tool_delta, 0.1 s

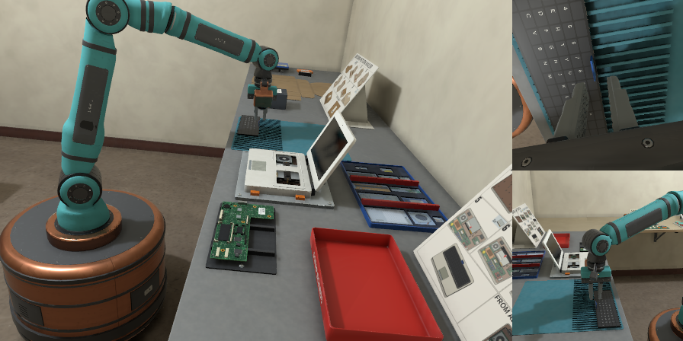R 56 437 1430, 2 100 -2, 100 -2 3, 22. Camera 478, 4 43 90, 100 -9 0

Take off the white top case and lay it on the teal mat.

R445506488495495478500
